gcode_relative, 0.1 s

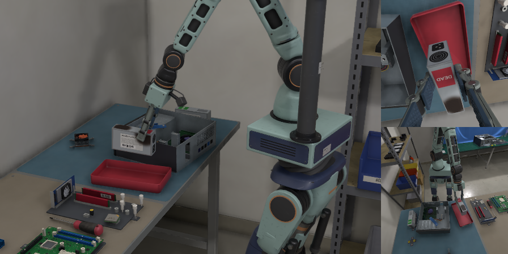R 443 241 181, 34 14 -93, -37 93 0, 38. Base. Camera -775 1574 945, 56 -73 -38, -79 -61 0

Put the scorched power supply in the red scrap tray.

G91 G1 X-0.1 Y3.6 Z-12.7 A0.0 B0.0 C0.0 S0.0
